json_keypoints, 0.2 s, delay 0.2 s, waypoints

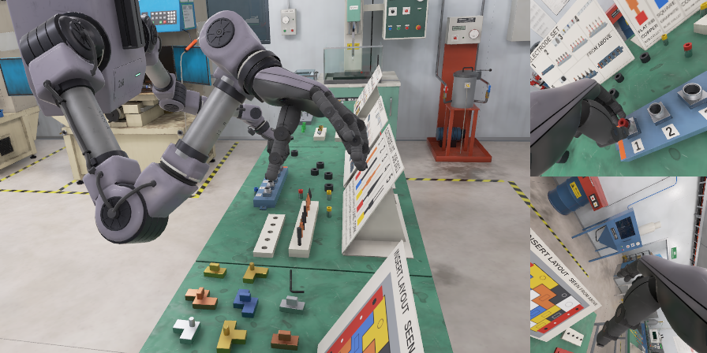R 483 -506 468, 2 -57 -82, 96 -23 19, 96, tips 15 -12 123, 26 105 124, 5 106 125, -16 106 122, -40 102 103. L 422 611 72, 2 2 -100, -100 7 -2, 11, tips 14 -30 124, 21 -59 126, 5 -54 125, -12 -43 56, -28 -40 51. Base. Camera 444 -1020 666, -5 93 -38, 100 3 -6
{"right": {"points": [479.6, -436.7, 566.3, 427.2, -492.4, 457.2, 538.0, -518.9, 479.1], "thumb": [15.0, -12.0, 123.1], "index": [25.9, 105.4, 124.4], "middle": [5.0, 106.2, 125.3], "ring": [-16.1, 106.2, 121.7], "little": [-39.7, 102.0, 103.2]}, "left": {"points": [420.3, 608.4, 191.8, 406.7, 612.1, 71.6, 438.0, 609.8, 72.1], "thumb": [14.0, -29.9, 124.4], "index": [21.5, -58.9, 125.9], "middle": [5.0, -53.8, 124.9], "ring": [-11.8, -42.8, 55.8], "little": [-27.7, -39.9, 51.0]}, "base": [0.0, 0.0, 0.000]}

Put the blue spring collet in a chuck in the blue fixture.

{"right": {"points": [479.7, -436.5, 566.0, 427.3, -492.3, 456.9, 538.1, -518.8, 478.8]}, "left": {"points": [420.3, 608.4, 209.8, 395.9, 613.2, 89.5, 448.8, 608.7, 90.3], "thumb": [15.1, -20.7, 124.4], "index": [22.5, -69.3, 125.9], "middle": [5.0, -68.8, 125.8], "ring": [-11.7, -41.2, 62.7], "little": [-27.0, -37.8, 57.6]}, "base": [0.1, -0.6, 0.000]}
